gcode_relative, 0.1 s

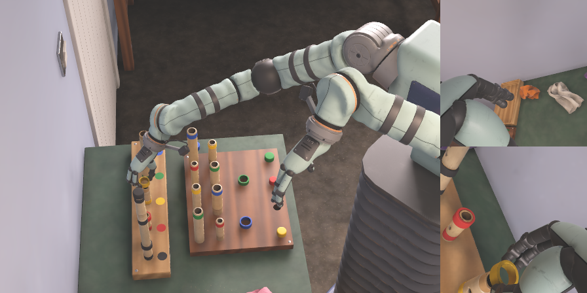R 468 -592 106, 0 0 -100, 98 -20 0, 22, tips 13 21 104, 20 56 105, 5 55 105. L 503 -79 596, 0 0 -100, -100 0 0, 81, tips 13 10 103, 18 -89 104, 3 -90 105. Base. Camera 1174 381 1668, -46 -45 -77, -69 73 -1

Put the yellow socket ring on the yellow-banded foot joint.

T1 G91 G1 X-0.5 Y0.4 Z-2.8 A-0.1 B0.2 C0.0 S7.4
